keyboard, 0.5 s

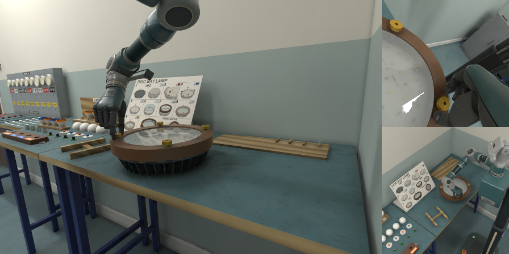R -227 146 651, -1 100 0, -9 0 -100, 22, tips 14 21 125, 15 73 126, 6 43 74, -10 41 66, -21 39 59. Base. Camera 249, -1 21 98, 100 5 0

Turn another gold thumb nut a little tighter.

> a1 r22
